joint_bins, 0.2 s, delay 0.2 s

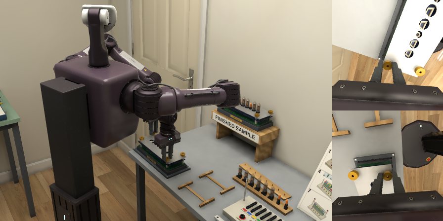R joints 89 34 -112 125 -71 -14 106, 321 -107 888, 0 0 -100, -95 31 0, 22. L joints 104 20 -129 99 -55 8 -104, 462 100 888, 0 0 -100, -100 1 0, 22. Torso joints 776. Base. Camera -716 -944 1741, 70 57 -42, 63 -77 1

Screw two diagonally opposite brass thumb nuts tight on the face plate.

121 131 136 127 121 125 204 74 136 122 117 130 139 133 56 74 128 128 128 128
